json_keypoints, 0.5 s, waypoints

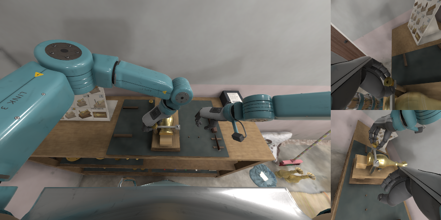R 365 -173 203, 0 0 -100, 65 76 1, 16, tips 16 31 124, 24 62 125, 7 62 125. L 364 51 211, 17 0 -99, 48 -88 8, 29, tips 15 -24 124, 24 -67 125, 6 -68 125. Base. Head 0 52. Camera 111 0 644, 61 0 -79, 0 -100 0
{"right": {"points": [364.5, -173.3, 322.5, 353.3, -186.3, 202.4, 376.7, -159.1, 202.6], "thumb": [15.6, 31.2, 124.3], "index": [24.1, 62.1, 125.2], "middle": [6.9, 62.1, 125.4]}, "left": {"points": [343.5, 51.2, 329.3, 375.4, 30.0, 213.1, 352.3, 72.4, 209.1], "thumb": [15.5, -24.4, 124.5], "index": [23.8, -67.4, 125.3], "middle": [5.6, -68.3, 125.0]}, "base": [0.0, 0.0, 0.000], "head": [-0.001, 0.909]}

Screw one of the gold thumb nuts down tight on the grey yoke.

{"right": {"points": [364.1, -172.1, 322.1, 352.5, -185.2, 202.0, 376.4, -157.8, 202.2], "thumb": [15.5, 30.5, 124.3], "index": [24.1, 62.3, 125.2], "middle": [6.9, 62.1, 125.3]}, "left": {"points": [342.3, 51.3, 328.7, 389.3, 51.2, 215.2, 337.5, 51.0, 205.9], "thumb": [15.5, -21.8, 124.5], "index": [23.8, -70.5, 125.3], "middle": [6.6, -70.5, 125.0]}, "base": [-0.4, 0.1, -0.001]}
